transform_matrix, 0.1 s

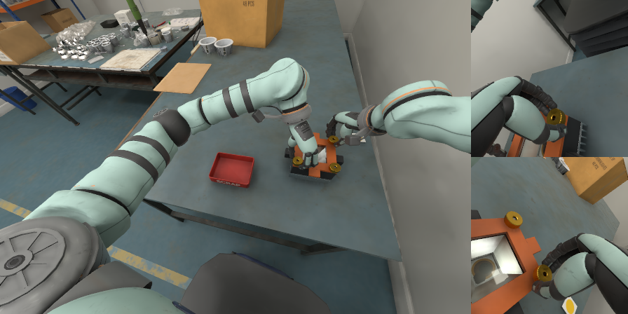R 582 -88 87, 0 0 -100, 87 49 0, 24, tips 13 22 105, 18 58 105, 3 58 105. L 478 -4 87, 0 0 -100, 60 80 -1, 24, tips 13 -21 104, 18 -58 105, 3 -57 105. Base. Camera 216 32 464, 49 29 -83, 36 -92 -11
right matrix: -0.490 0.872 0.000 0.582 0.872 0.490 -0.001 -0.088 -0.001 -0.001 -1.000 0.087; gripper: 0.024; thumb: 0.013 0.022 0.105; index: 0.018 0.058 0.105; middle: 0.003 0.058 0.105
left matrix: -0.801 0.599 -0.004 0.478 0.599 0.801 -0.004 -0.004 0.001 -0.005 -1.000 0.087; gripper: 0.024; thumb: 0.013 -0.021 0.104; index: 0.018 -0.058 0.105; middle: 0.003 -0.057 0.105
base: 0.000 0.000 0.000

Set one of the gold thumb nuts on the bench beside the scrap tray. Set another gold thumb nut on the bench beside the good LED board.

right matrix: -0.449 0.894 -0.003 0.582 0.894 0.449 -0.001 -0.088 0.000 -0.003 -1.000 0.086; gripper: 0.008; thumb: 0.013 0.026 0.103; index: 0.018 0.056 0.104
left matrix: -0.773 0.634 0.003 0.478 0.634 0.773 0.000 -0.004 -0.002 0.002 -1.000 0.086; gripper: 0.008; thumb: 0.013 -0.025 0.104; index: 0.018 -0.057 0.105; middle: 0.003 -0.058 0.105
